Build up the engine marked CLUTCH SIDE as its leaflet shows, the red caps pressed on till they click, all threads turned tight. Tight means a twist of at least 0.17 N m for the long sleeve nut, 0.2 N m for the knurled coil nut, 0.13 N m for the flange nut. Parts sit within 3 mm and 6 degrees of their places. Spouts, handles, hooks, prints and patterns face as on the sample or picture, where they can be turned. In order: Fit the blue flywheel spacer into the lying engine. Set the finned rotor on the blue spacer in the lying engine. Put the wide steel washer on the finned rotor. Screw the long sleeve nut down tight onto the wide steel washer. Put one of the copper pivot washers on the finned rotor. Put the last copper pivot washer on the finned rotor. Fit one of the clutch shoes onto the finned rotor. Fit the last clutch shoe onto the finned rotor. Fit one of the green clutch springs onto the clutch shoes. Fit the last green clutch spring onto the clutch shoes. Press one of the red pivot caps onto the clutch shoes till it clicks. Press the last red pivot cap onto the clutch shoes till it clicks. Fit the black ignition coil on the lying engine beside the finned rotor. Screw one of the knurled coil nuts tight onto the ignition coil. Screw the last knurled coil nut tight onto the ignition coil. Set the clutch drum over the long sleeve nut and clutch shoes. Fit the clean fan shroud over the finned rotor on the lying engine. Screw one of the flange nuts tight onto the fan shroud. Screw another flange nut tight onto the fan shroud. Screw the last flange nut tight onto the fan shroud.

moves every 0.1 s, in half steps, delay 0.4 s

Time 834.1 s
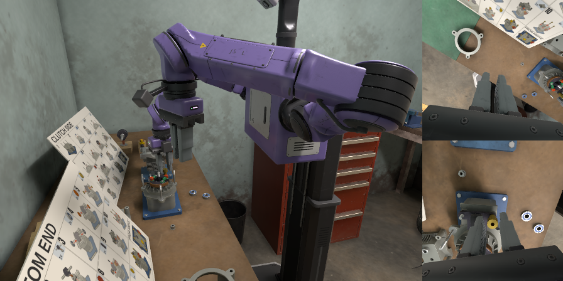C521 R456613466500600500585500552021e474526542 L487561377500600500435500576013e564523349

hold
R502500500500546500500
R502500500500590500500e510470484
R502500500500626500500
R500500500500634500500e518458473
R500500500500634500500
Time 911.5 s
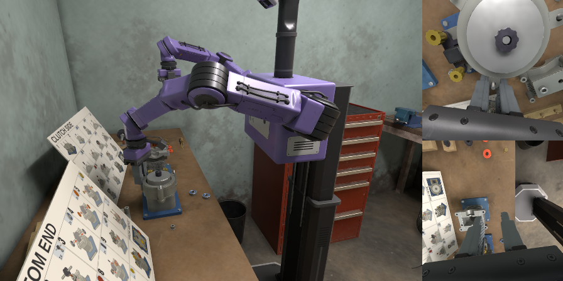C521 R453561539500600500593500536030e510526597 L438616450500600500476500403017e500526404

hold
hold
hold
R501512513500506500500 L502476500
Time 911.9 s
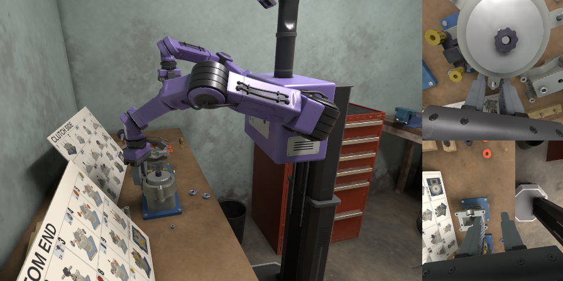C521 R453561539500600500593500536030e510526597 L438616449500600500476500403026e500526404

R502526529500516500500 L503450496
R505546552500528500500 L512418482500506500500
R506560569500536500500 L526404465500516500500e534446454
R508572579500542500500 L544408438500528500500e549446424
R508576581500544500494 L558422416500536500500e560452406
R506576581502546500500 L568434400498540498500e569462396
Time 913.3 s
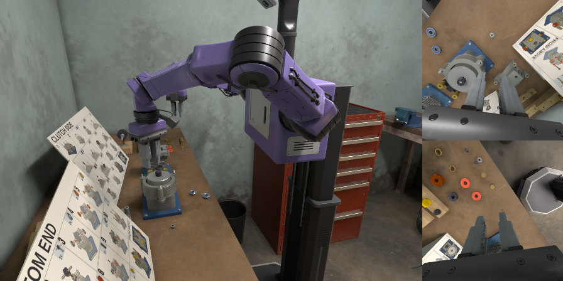C521 R455592572500600499597500475024e528560607 L460583418499600500435500424026e527510370

R505580583502546500500 L571442396498544498500
R503592574502538500500 L568442398498542498500
R502602558502530500500e524550483 L566446401498540498500
R503596535502518500500e516544483 L556456416498534498500
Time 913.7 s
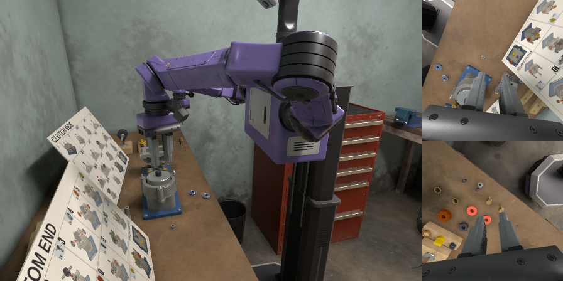C521 R456606587500600499585500448024e535570606 L472573399499600500417500444026e545515357

R501580516e510538484 L544466436498528498500
R499550504 L524480462
L510492482
hold
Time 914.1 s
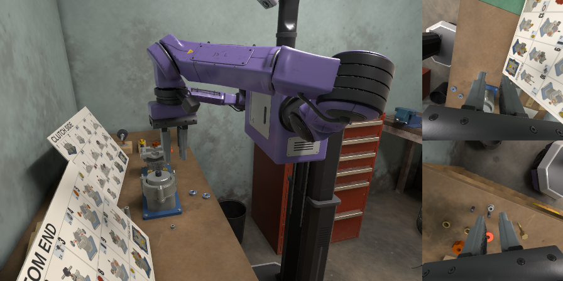C521 R457622598500600500573500432024e540579603 L483563382499600500406499465026e560522349

hold
L502500500500500500500
hold
hold
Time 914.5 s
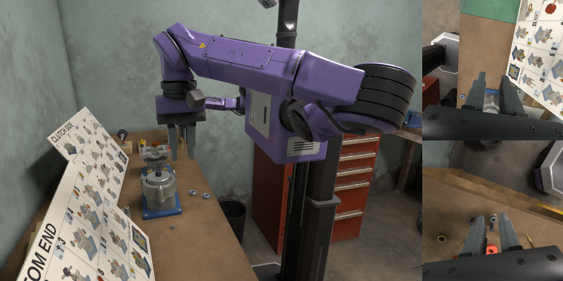C521 R457629599500600500573500431024e540581602 L487561378500600500404500472026e563524348

R500518500500496500500
R498536500500494500500
R500544500498494500500
R498536500
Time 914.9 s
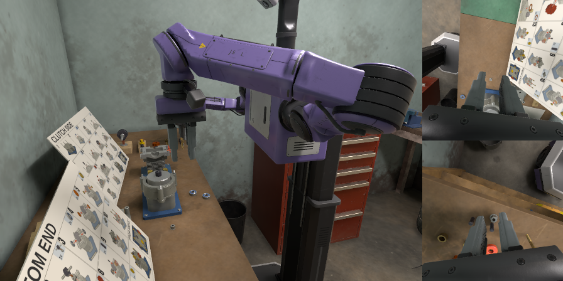C521 R457629599500600500573500431024e540581602 L487561378500600500404500472026e563524348

R500522500
hold
R500502500
hold
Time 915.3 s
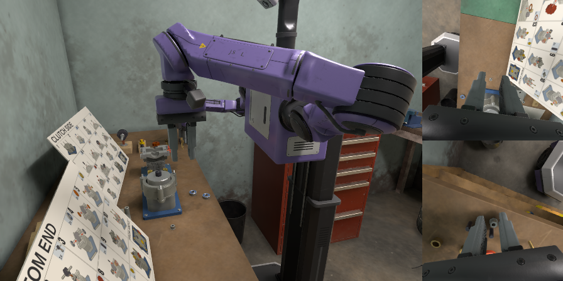C521 R457635599500600500575500434024e540583601 L487561378500600500404500472026e563524348

R500500500502500500476
hold
hold
hold
hold
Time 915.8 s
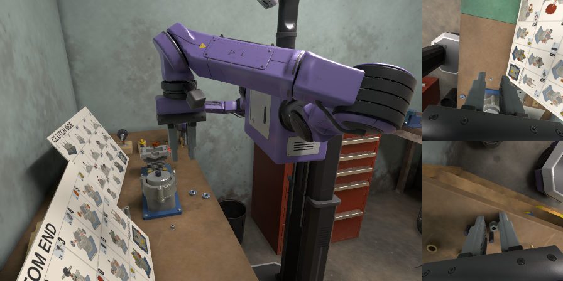C521 R457636599500600500575500434024e540584601 L487561378500600500404500472026e563524348

hold
R500484500
R500464500
R500436500
R500416500
R500404500e492460517
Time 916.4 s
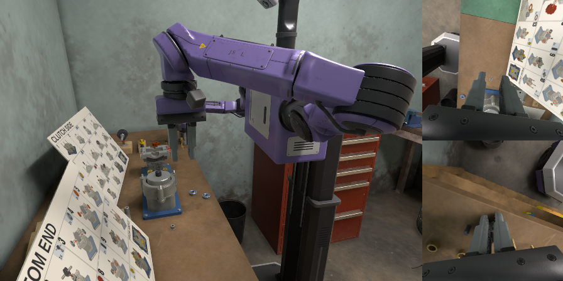C521 R457636598500600500575500434011e540583601 L487561378500600500404500472026e563524348

R500402500e489464514
R500418500
R500438500
R500464500
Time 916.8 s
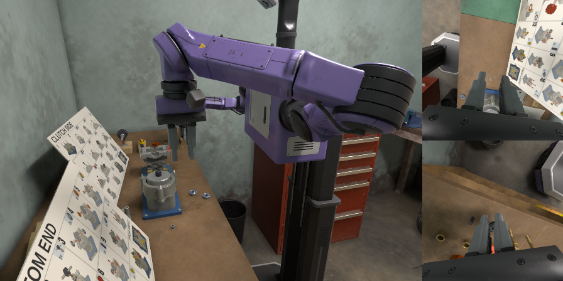C521 R457627599500600500575501434011e540579603 L487561378500600500404500472026e563524348

hold
hold
hold
hold
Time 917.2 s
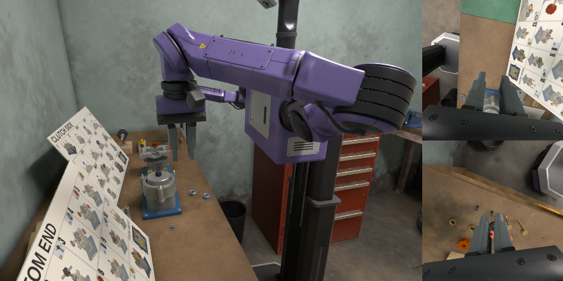C521 R456611599500600500575501434011e538573606 L487561378500600500404500472026e563524348

B500500509
B500500525
L500500498 B500500544
R499498496 L501500494 B500500557
B500500566
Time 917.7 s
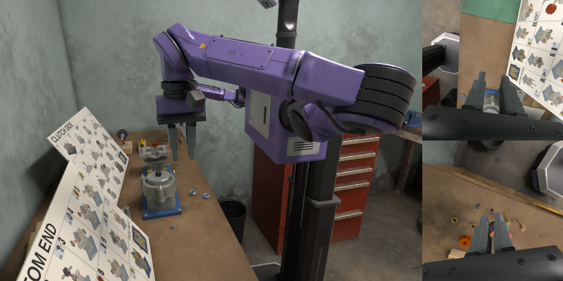C521 R457610599500600500575500434011e538572606 L487561378500600500404500472026e563524348

R499498496500498500500 L503500497 B500500570
B500500568
R500500500 L502500501 B500500560
B500500547
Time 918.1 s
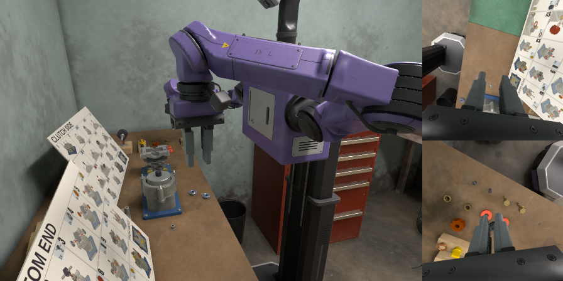C521 R442610582500600500583500444011e519572599 L501561367500600500408500460026e584524348

L499500502 B500500531
R501500503 B500500513
R501500506 L495500504
R501502506498502499500
